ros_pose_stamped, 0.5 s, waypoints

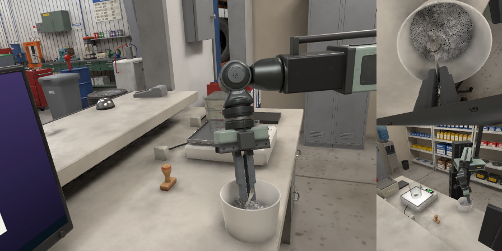R 648 -152 107, 10 32 -94, -97 23 -3, 6. Camera 939 319 450, -32 -90 -30, -93 36 -9
pose: {position: {x: 0.6482, y: -0.1517, z: 0.1072}, orientation: {x: -0.613, y: 0.771, z: 0.095, w: 0.141}}
gripper: {position: 0.0064}

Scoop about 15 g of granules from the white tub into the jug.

pose: {position: {x: 0.6343, y: -0.1625, z: 0.0988}, orientation: {x: -0.561, y: 0.821, z: -0.026, w: 0.100}}
gripper: {position: 0.0000}
